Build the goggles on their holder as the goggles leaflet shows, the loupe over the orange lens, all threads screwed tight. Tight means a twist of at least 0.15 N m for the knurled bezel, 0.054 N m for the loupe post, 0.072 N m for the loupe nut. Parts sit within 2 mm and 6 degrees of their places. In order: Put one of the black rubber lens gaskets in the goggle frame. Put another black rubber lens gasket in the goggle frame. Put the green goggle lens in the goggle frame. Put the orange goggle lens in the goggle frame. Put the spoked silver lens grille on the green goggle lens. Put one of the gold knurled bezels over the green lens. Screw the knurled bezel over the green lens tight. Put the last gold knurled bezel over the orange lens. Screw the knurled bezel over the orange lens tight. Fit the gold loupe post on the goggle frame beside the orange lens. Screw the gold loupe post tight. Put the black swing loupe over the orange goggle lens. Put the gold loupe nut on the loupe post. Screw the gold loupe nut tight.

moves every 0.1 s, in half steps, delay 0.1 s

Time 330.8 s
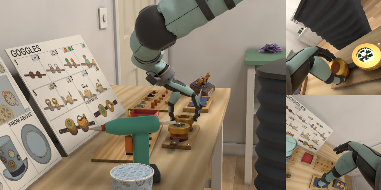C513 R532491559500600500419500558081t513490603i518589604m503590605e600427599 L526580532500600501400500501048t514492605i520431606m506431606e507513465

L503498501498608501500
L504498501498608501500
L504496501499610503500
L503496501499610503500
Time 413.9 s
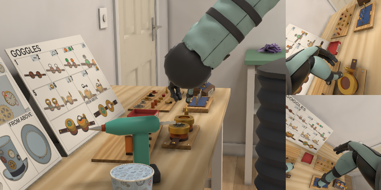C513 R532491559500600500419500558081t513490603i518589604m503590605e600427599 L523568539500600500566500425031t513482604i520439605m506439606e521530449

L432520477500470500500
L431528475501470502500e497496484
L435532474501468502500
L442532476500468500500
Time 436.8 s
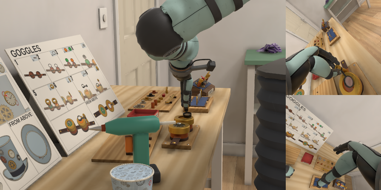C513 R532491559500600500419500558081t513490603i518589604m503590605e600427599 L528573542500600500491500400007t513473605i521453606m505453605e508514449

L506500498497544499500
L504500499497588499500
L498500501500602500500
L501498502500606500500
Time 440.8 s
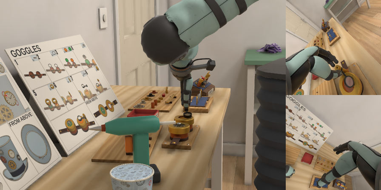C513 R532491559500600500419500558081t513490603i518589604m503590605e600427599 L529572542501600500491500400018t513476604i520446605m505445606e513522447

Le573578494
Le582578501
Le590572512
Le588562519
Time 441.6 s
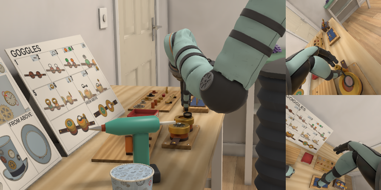C513 R532491559500600500419500558081t513490603i518589604m503590605e600427599 L529573542501600500491500400018t513476604i520446605m505445606e538543448

hold
Lt500495500i500504500m500506500
L504498499500502500500
L504498499500504500500t500495500i500504500m500506500
L502496499500510500500t500501500i500504500m500506500
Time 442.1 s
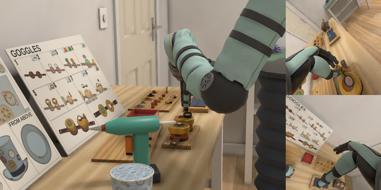C513 R532491559500600500419500558081t513490603i518589604m503590605e599427599 L529573542500600500490500400011t513473605i520449605m505450606e538543449

L503498501500548500500i500504500m500501499
L503500501500588500500t500497499i499500500m500502499e434460531
L500498500500604500500t501491498i499500499m500502498
L500496500500608500500t501488497i499502499m500504499e443456566
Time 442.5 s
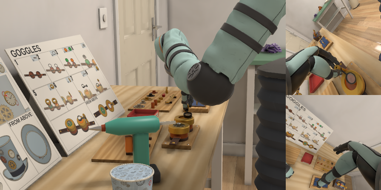C513 R532491559500600500419500558081t513490603i518589604m503590605e600427599 L529573542500600500447500415010t513474605i520451605m505452605e526535454

L501496502500608500500t500487496i500505498m500505498
L503496501499608498500t500489497i499506498
L504494501498608501500
L504496501498608501500i499506498e491458593
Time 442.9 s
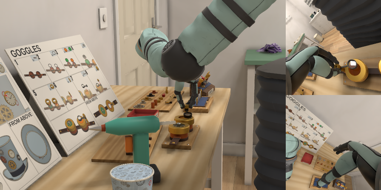C513 R532491559500600500419500558081t513490603i518589604m503590605e600427599 L529573542500600501404500471007t513471604i520450605m505453605e519528467

L504496501500608500500
L504496501500608500500
L502494499498608501500
L502494499499608503500e504454566
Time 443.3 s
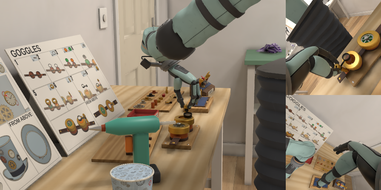C513 R532491559500600500419500558081t513490603i518589604m503590605e600427599 L529573542501600501414500550006t513471605i520450605m505453605e518520485

L503496501501608502500e497444558
L502496499500602500500t499492498i499505499m500503499e495446545
L501494497498564501500t500498499i500502499m500501499
L501494497499516503500t500501500i500500499m500499500
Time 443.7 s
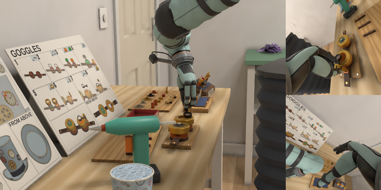C513 R532491559500600500419500558081t513490603i518589604m503590605e600427599 L529573542501600501477499597007t513471605i521449605m505453605e518509497

L502496499500458500500t500501500i500499500m500499500
L502496499500414500500t500502500i500498500m500498500
L499496498500396500500t500502500i500498500m500498500
L499498498502390499500t500503500i500498500m500497500
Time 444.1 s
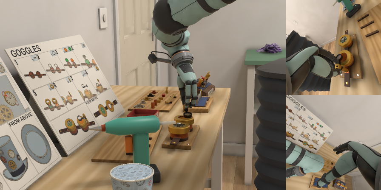C513 R532491559500600500419500558081t513490603i518589604m503590605e600427599 L529573542500600500455500589010t513473605i521448605m505451605e516508496

L501498497502390499500t500502500i500499500m500497500
L501496497500390500500t500501500i499500500m500497500
L499496498500390500500
L499498498502390499500
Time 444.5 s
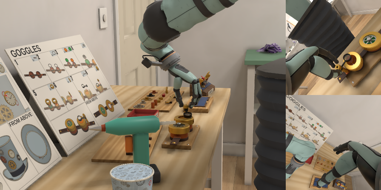C513 R532491559500600500419500558081t513490603i518589604m503590605e600427599 L529573542499600500403499526015t513475605i521446605m505448605e511511481

L499498498502390499500m500499500
L501498497502390499500
L501498497502390499500
L501496497504392499500
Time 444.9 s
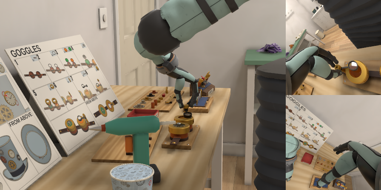C513 R532491559500600500419500558081t513490603i518589604m503590605e600427599 L529573542499600498422498437016t513475605i520447605m505446605e509516456

L503496497504392499500
L504496499502398499500t499496500i500502500m500503500e538546454
L504496501503438501500t499494500i500504500m500505500
L503496501503480501500t500494500i500504500m500505500
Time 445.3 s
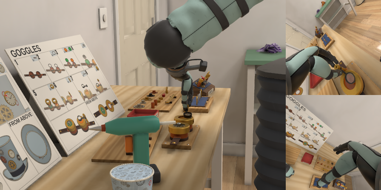C513 R532491559500600500419500558081t513490603i518589604m503590605e600427599 L528573541501600499481499402015t513475605i520447605m505447605e513521447

Lt500499500i500505500m500505500
L503498501501510502500i500505500m500500499
L504500499501548502500t500494499i500501500m500502499
L502500499500588500500t501489497i499501499m500503499e459448538
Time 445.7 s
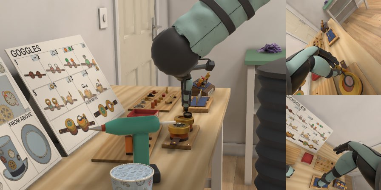C513 R532491559500600500419500558081t513490603i518589604m503590605e599427599 L529573542500600500481500402009t513474605i520452606m505451605e512520448

L500498500500604500500t501486495i499502498m500506498
L501496502499606498500t501486496i499505498e484476570
L503496503499608498500t499488496i499506498m499506497
L505496503499610498500
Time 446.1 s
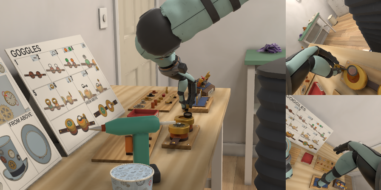C513 R532491559500600500419500558081t513490603i518589604m503590605e599427599 L528573541500600500418500443007t514470605i520450605m506451605e508514462

L505496503500608500500
L505496503500608500500
L504496501498610501500
L504496501499608503500
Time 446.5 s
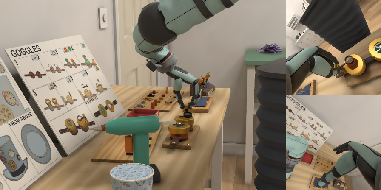C513 R532491559500600500419500558081t513490603i518589604m503590605e600427599 L529573542500600501401500511007t514470605i520450605m505452605e509511477

L504496501499608503500
L504496501498610501500
L504496501498610501500
L504494499501602502500t498491497i499504498m500504498
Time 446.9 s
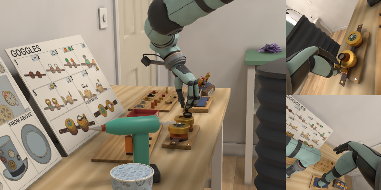C513 R532491559500600500419500558081t513490603i518589604m503590605e600427599 L529573542501600500441500581006t514470605i520451605m505451605e515507494

L504494499501564502500t499497499i500502499m500501499
L502496499499524503500t500501500i500499500m500499500
L502496499500506500500t500501500i500499500m500499500
Lt500502500i500498500m500499500
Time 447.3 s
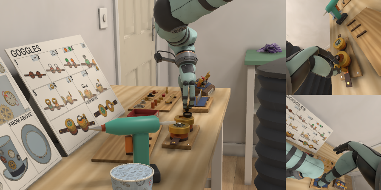C513 R532491559500600500419500558081t513490603i518589604m503590605e600427599 L529573542500600500487500599009t514471605i521449605m505450605e517507498

Lt500502500i500498500m500498500
Lt500503500i500497500m500497500
Lm500498500
Lt499502500i499500500
